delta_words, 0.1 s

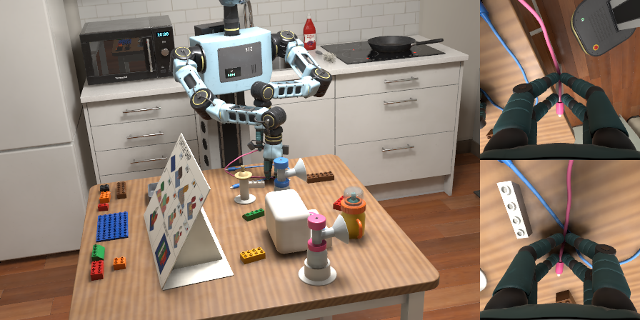R 62 864 1833, -5 100 2, 22 0 98, 0, tips 18 -1 130, 19 15 130, -19 10 131, -19 -9 131. L 42 828 2032, 0 100 0, 17 0 98, 0, tips 19 7 132, 19 -8 132, -19 -9 131, -19 9 131. Base. Camera 880, -3 40 92, 100 6 0

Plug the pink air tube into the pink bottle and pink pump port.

R down 2 near 1 tipaway 0 close 1t500506497i500489496m500487494r500512495 L near 1 tipaway 0t500491495i500515493m500512495r500488495 B500500500
